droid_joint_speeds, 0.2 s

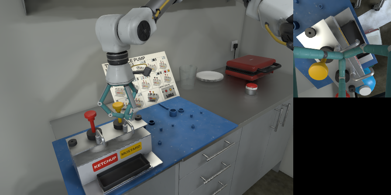R joints -41 122 31 126 101 -65 -10, 460 -327 184, -1 0 -100, 46 89 0, 1, tips 0 -4 168, 8 5 167, -7 4 168. Torso joints 497. Base. Camera 381 203 525, 1 -90 -43, -100 2 -6

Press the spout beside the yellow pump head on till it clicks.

[-0.02, -0.01, -0.02, 0.01, -0.03, 0.02, 0.01, 1.00, 0.000, 0.000, 0.000, -0.012, -0.008, 0.001, 0.014, -0.007, 0.001, 0.000, 0.000, 0.000, 0.00]
